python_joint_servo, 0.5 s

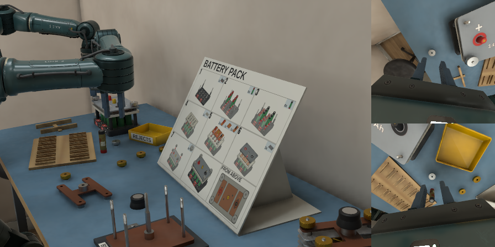R joints 87 22 -83 98 -92 96 26, 436 -42 96, 0 -1 -100, 76 -65 0, 33. L joints 109 51 -113 95 -79 81 3, 488 279 95, 0 0 -100, -61 -79 0, 33. Torso joints 292. Base. Camera -33 -1374 485, 44 85 -29, 88 -48 -5
right.servo_j([1.521, 0.378, -1.457, 1.709, -1.601, 1.681, 0.459])
right.gripper.move(0.033)
left.servo_j([1.896, 0.891, -1.972, 1.663, -1.382, 1.411, 0.061])
left.gripper.move(0.033)
torso.move(0.292)
base.move(0.000, 0.000, 0.000)

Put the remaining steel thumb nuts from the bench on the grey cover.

right.servo_j([1.451, 0.381, -1.507, 1.707, -1.670, 1.616, 0.423])
left.servo_j([1.818, 0.887, -1.993, 1.662, -1.436, 1.331, 0.097])
